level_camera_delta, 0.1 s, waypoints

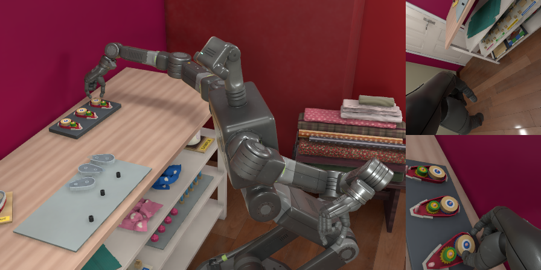R -491 1055 2146, 0 100 0, -98 0 -21, 19, tips 15 22 125, 15 70 125, 7 43 74, -10 40 65, -22 39 59. L 343 1019 1140, -4 91 -41, 100 0 -10, 12, tips 15 -27 124, 16 -65 126, 7 -44 74, -10 -40 66, -21 -39 59. Base. Camera 1941, -1 51 86, 100 1 0

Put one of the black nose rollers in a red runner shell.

R509489471500501500496t500505500i500496500m500500499r500500500l501501499 L500500500500500500499t500500500i500500500m500500499r500500500l501500499 B500500500
